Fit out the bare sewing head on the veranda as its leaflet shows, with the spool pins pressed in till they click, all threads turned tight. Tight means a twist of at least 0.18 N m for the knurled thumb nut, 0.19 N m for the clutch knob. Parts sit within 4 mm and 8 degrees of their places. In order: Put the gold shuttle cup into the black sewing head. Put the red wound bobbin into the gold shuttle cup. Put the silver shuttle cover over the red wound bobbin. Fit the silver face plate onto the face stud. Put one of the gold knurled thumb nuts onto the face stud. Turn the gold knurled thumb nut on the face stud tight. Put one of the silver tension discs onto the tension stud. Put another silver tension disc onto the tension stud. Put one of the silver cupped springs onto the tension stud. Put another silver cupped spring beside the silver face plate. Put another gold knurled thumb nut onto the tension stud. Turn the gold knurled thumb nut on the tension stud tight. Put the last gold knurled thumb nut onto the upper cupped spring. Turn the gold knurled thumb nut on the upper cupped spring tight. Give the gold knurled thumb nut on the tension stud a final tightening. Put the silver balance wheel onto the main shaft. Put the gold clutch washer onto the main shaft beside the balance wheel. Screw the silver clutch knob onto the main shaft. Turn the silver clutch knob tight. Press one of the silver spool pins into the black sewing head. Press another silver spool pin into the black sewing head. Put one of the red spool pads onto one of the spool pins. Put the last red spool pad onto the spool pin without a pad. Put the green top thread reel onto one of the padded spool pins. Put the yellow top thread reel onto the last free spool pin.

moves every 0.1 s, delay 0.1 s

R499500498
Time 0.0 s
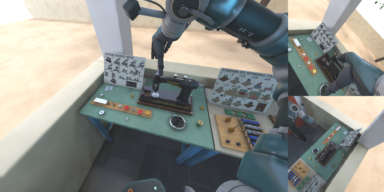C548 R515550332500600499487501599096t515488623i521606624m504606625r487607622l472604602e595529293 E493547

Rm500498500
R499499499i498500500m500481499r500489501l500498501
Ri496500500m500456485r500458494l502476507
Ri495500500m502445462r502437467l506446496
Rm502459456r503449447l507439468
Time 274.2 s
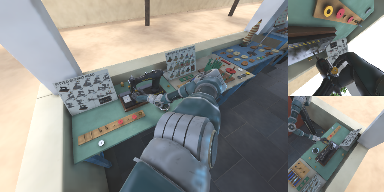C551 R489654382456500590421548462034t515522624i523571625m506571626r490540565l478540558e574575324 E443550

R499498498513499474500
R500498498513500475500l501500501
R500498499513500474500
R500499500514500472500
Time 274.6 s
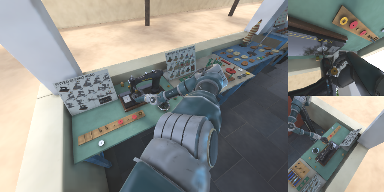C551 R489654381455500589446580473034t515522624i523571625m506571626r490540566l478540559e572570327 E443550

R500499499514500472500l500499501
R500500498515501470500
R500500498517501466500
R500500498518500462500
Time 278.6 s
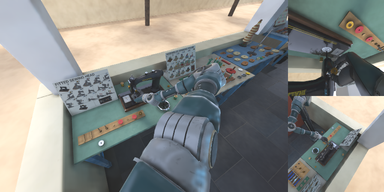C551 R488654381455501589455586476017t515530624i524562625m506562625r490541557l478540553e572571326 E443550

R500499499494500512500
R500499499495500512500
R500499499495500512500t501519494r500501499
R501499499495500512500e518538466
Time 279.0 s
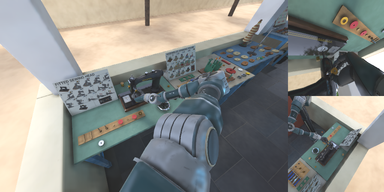C551 R488654381455501589443577470017t516529624i524562625m506562625r490541557l478541551e576575322 E443550

R502499499495500512500e512530472
R501500499494501513500
R499500499492501516500
R499500498491500519500e485477528
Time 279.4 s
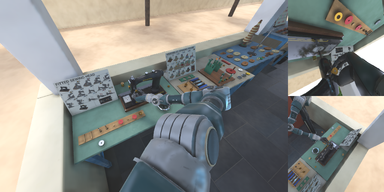C551 R489655382456501590428559464017t514530624i524562625m506562626r490542556l478541551e580585314 E443550

R499500498490499519500e484479526
R500500498490500519500e487491516
R500499498490500521500e488501510
R500499499485501532500
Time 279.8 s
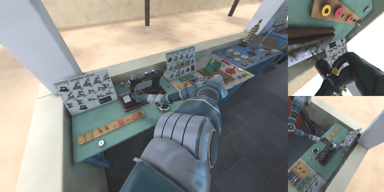C551 R488655381455501589416535458017t514529624i524561625m506562625r490542556l478541551e576580321 E443550

R498499499479500544500
R498499498475500550500
R498499499474500552500
R499499499475500552500
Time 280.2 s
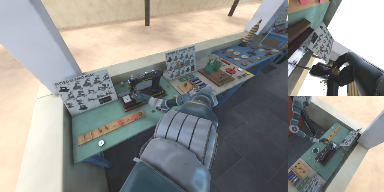C551 R487655381455502589415468458017t514529624i524561625m506562625r490542556l478541551e571592318 E443550

R499499499475500552500
R499499499475501552500
R499499499476501549500
R499499499485501532500
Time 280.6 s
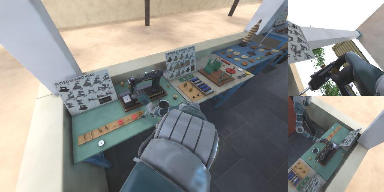C551 R487654381454501589463409482017t514529624i524561625m506562625r490542556l478541551e561612309 E443550

R499499499494501513500
hold
hold
R501499499501501498500t501510498i499495499m500494498
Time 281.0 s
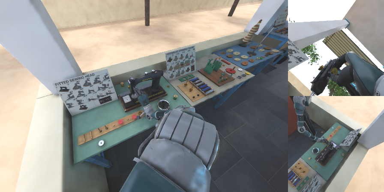C551 R487654381454501589481402491017t514529624i524561625m506562625r490542556l478541551e556617306 E443550

R503499498503501494500t499500500i500499500m500499500
R503500499507501486500t500499500i500501500m500501500
R502500499511500477500t500499500i500501500m500502500
R501500499517500465500t500498500i500502500m500502500
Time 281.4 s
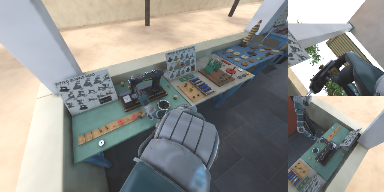C551 R488654381455501590468406485021t514527624i524564626m506563626r490542556l478541551e558616307 E443550

R501499499522500455500t500497500i500502500m500503500
R501499499525500449500t500495500i500506499m500508499r500500503l500500502
R500499499526500448500t500497500i499506499r500499504l500499503e525450521
R500499499526499448500t501498500m500504500r500497505l501498506
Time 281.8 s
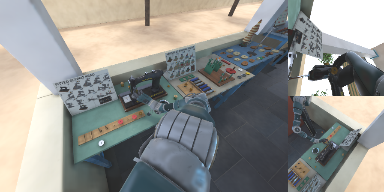C551 R488655381456501590420453462030t514524624i524568625m506569625r490542558l478541552e567601315 E443550

R500498499525499449500i500502500r500499506l500499503
R500498499522500454500
R500499498519500460500i500499501r500501503l500500502e507471507
R500499498517500465500r500500502
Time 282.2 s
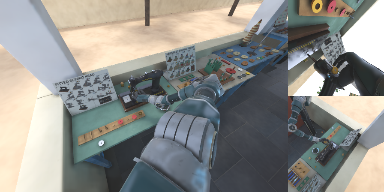C551 R489654382456501590416535459034t515523624i524571625m506571626r490541564l478540556e574578323 E443550

R500499498515499470500i500499500m501500500
R499498498512499475500l500500502e505496497
R499498499511500478500
R499498498511500478500l501500501
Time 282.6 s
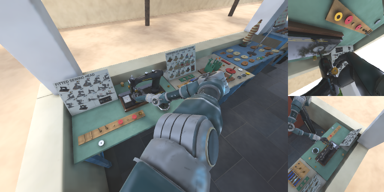C551 R489654382456501590434567467033t515523624i524570625m507571626r490540566l478539559e576576322 E443550

R499498499512500477500
R500499500513500474500
R500500499514500471500
R501499499515500469500
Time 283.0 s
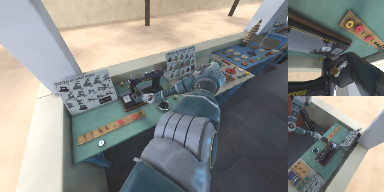C551 R489654382455500589462590481033t515523624i524570625m507571626r490540566l479540559e571570328 E443550

R501499498517501467500
R500500498518501463500
R500501498519500460500
R500500498522500455500
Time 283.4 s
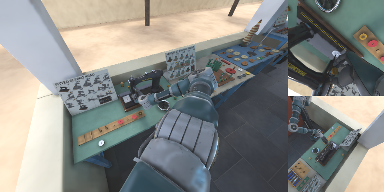C551 R488654382455501589517598508033t515523624i524570625m507571626r490540566l479540559e566580328 E443550

R500499498525500450500
R500499498526501448500
R500499499526501448500
R500499499527501449500
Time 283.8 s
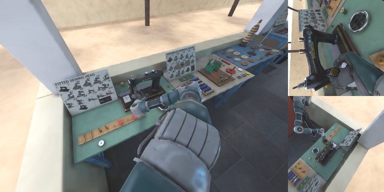C551 R488654381454502589575554538033t515523624i524570625m507571626r490540566l479540559e556597325 E443550

R500499499527500449500
R500499498527500448500
R500499498527500448500
R500499499527500449500
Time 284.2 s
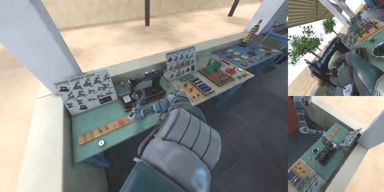C551 R488654381454502589588484545033t515523624i524570625m507571626r490540566l479540559e548605323 E443550

R500499499524500455500
R500500499514500474500
R500500499505500491500
hold
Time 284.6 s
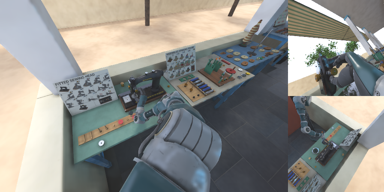C551 R487654381455501589566433534033t515523624i524570625m507571626r490540566l479540559e542608322 E443550

hold
Rt500504500i500497500m500495500
R501499498499500503500t500505500i500496500m500494500
R501499498493500514500t500505500i500496500m500494500
R501499499486500527500t500504500i500496500m500494500
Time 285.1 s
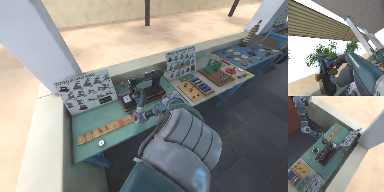C551 R487654381455501589566434534027t515525624i524568625m507567626r490540566l479540559e542609322 E443550

R500499499480500540500t500499500i500496500m500494500
R501499499477500548500t500499500i500496500m500494500
R501499498475500551500i500496500m500499499
R500499499474500551500i500496500
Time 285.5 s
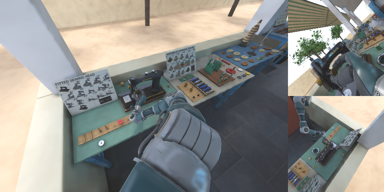C551 R488654382455501589588486545022t515525625i524563625m507562626r490540566l479540559e547606322 E443550

R500498499474500551500i500496500
R500498499475500551500t501503500i500500499m499498500
R500499498475500551500t501511498i499497499m499494498r500500499l500500499
R499499498475499550500t502519495i499494497m499490496r500500497l500500497
